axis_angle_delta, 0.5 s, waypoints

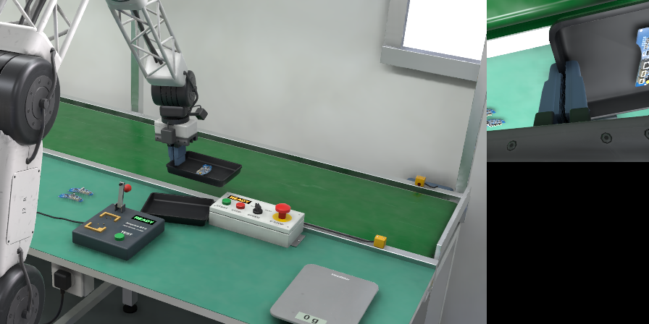R 511 629 99, 6 -7 -100, 70 -71 9, 2. Camera 38 -1099 922, 32 85 -42, 94 -33 6

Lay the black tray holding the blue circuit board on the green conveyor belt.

position: 5.0 10.9 -2.4; rotation: 0.22 -0.97 0.08 0.7; gripper: 0.0
